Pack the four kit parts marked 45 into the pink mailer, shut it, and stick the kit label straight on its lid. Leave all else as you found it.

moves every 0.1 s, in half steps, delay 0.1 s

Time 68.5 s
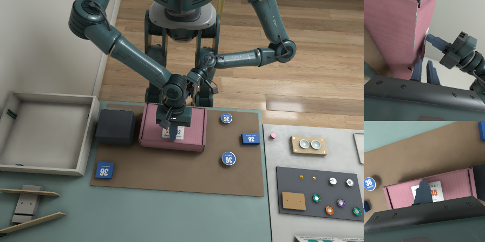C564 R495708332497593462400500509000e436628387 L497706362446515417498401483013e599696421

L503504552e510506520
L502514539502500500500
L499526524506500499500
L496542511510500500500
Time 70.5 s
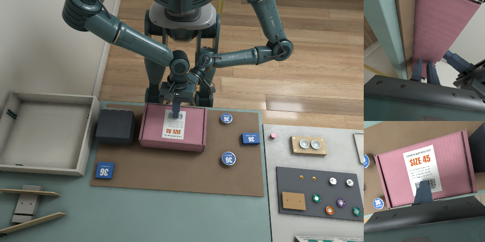C564 R497709355496592460400500510000e435622388 L496719369446524419497404473013e599699426

R500510520
hold
hold
R498488508504500501540 L501500513502500500537
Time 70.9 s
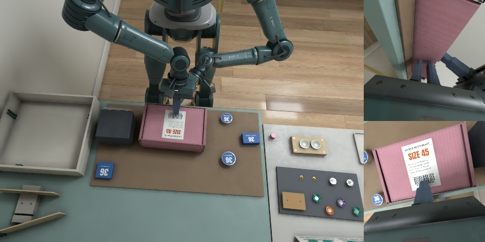C564 R497709358497592461400500510000e435621388 L496719369446524419497404473013e599699426

R498464508504500501540 L504500527
R489434502502500500540e480456516 L511498535500506498500
R479424502502500500540 L518496530500512500500
R461424502500500500540 L524494523500520500500
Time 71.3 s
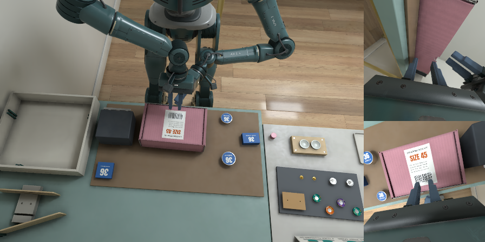C564 R496700359496593463400500510025e432617390 L498719374444524421496404473038e601699428

R444428505500500500540 L530492521500526500500
R435430507 L533490517500528500500
R437434507 L534490515500526500500
R450452504 L526492514500522500500
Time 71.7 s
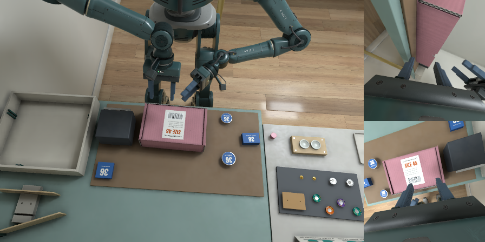C564 R484684360497593462400500510061e419608397 L505717378430524433492404474050e613689430

R465466503 L521496508500516498500
R481482502 L511498504
L504500501500502500500
hold
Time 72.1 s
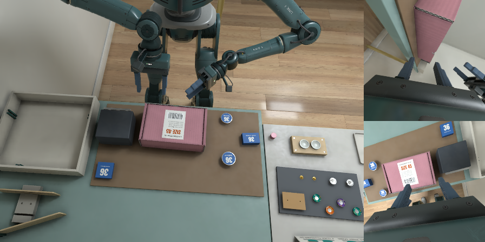C564 R477678361496593462400500510070e411605403 L508716380424525440489404475050e619682432

hold
hold
hold
hold
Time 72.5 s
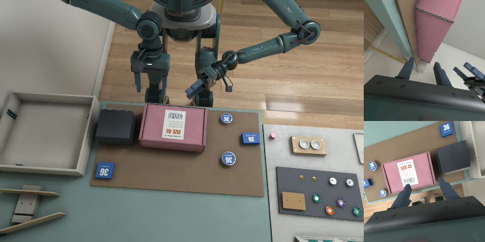C564 R477678361496593463400500510070e411605403 L508716380424524440489404475050e619682432

hold
hold
hold
hold
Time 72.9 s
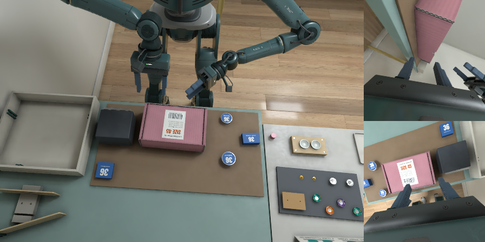C564 R477678361496593463400500510070e411605403 L508716380424525440489404475050e619682432

done
